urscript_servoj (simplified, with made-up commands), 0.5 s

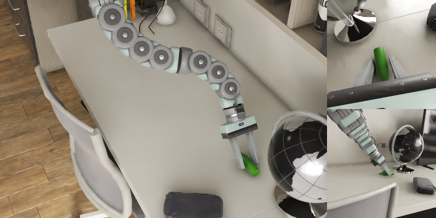R joints -21 3 20 16 0 -22 77, 622 -259 23, 31 -56 -77, -87 -50 0, 44. Torso joints 501. Base. Camera 415 -1364 1228, -5 74 -67, 100 6 0
servoj([-0.3686, 0.0582, 0.3409, 0.2821, -0.0067, -0.3903, 1.3444])
rq_move(153)
set_torso([0.501])
set_base([0.000, 0.000, 0.0000])

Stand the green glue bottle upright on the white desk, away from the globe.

servoj([-0.3553, 0.0542, 0.3413, 0.2897, 0.0007, -0.3918, 1.3520])
rq_move(199)
set_base([0.000, 0.000, -0.0001])
